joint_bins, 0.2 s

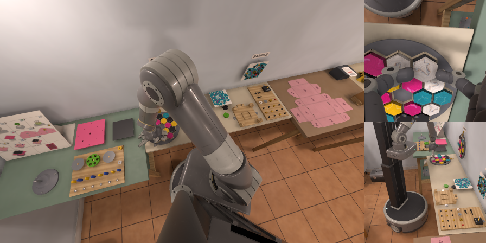R joints -65 43 8 118 -18 21 -45, 196 442 40, -1 3 -100, -54 84 3, 36, tips 0 -31 158, 30 117 164, 0 28 160, -30 114 166. Torso joints 830. Base. Head 19 64. Camera -2 177 877, 41 14 -90, 32 -95 0

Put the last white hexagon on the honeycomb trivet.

127 129 127 127 128 129 129 35 128 128 128 128 128 128 128 128 128 128 128 128 128 128 128 128 128 128
